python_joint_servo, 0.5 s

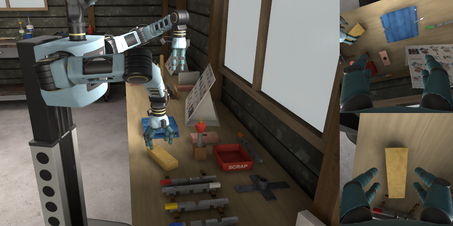R joints 100 0 -124 99 96 -55 53, 356 44 78, 0 1 -100, 75 66 0, 75, tips 19 -46 131, 19 46 131, -19 46 131, -19 -46 131. L joints 102 75 -78 113 103 -111 -45, 399 331 358, 0 0 -100, -7 100 0, 112, tips 19 66 131, 19 -66 131, -19 -66 131, -19 66 131. Torso joints 752. Base. Camera 595 -1080 677, -16 91 -37, 99 17 0
right.servo_j([1.741, -0.005, -2.166, 1.720, 1.671, -0.953, 0.918])
right.gripper.move(0.075)
right.move_thumb(0.019, -0.046, 0.131)
right.move_index(0.019, 0.046, 0.131)
right.move_middle(-0.019, 0.046, 0.131)
right.move_ring(-0.019, -0.046, 0.131)
left.servo_j([1.786, 1.306, -1.359, 1.974, 1.798, -1.931, -0.788])
left.gripper.move(0.112)
left.move_thumb(0.019, 0.066, 0.131)
left.move_index(0.019, -0.066, 0.131)
left.move_middle(-0.019, -0.066, 0.131)
left.move_ring(-0.019, 0.066, 0.131)
torso.move(0.752)
base.move(0.000, 0.000, 0.000)

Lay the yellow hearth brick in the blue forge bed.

right.servo_j([1.685, -0.041, -2.209, 1.664, 1.640, -0.924, 0.921])
right.move_thumb(0.019, -0.047, 0.131)
right.move_index(0.019, 0.046, 0.132)
right.move_middle(-0.019, 0.045, 0.131)
left.servo_j([1.779, 1.312, -1.364, 1.980, 1.792, -1.922, -0.790])
torso.move(0.755)
